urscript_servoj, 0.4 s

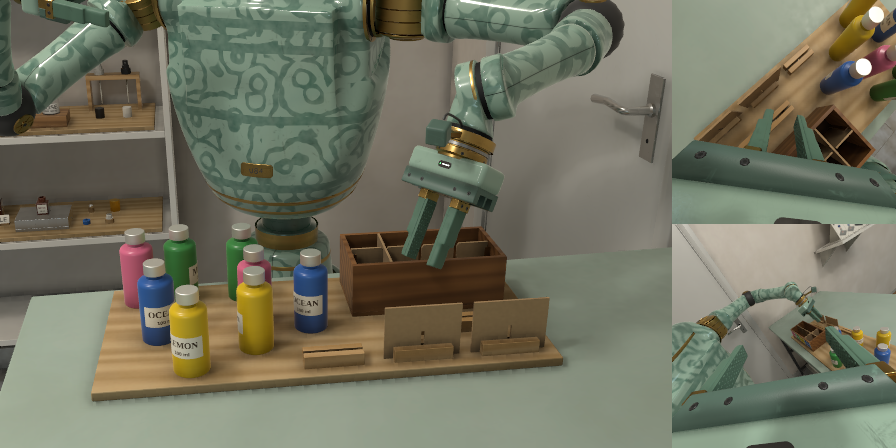R joints 54 30 -12 119 -97 91 -38, 413 -85 1226, -2 98 -18, 98 -2 -19, 110. L joints 96 73 -96 103 -109 63 -18, 537 364 964, 41 -24 -88, -52 -86 0, 30. Torso joints 315. Base. Camera 1441 506 1370, -89 -25 -38, -27 96 1
servoj([0.9420, 0.5260, -0.2021, 2.0740, -1.7005, 1.5948, -0.6618]) # right
rq_move(0) # right
servoj([1.6768, 1.2713, -1.6802, 1.7895, -1.8985, 1.0973, -0.3227]) # left
rq_move(185) # left
set_torso([0.315])
set_base([0.000, 0.000, 0.0000])

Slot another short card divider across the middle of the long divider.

servoj([1.6537, 1.1731, -1.6507, 1.4663, -1.6024, 1.1984, -1.0013]) # left
set_base([0.000, 0.000, -0.0001])
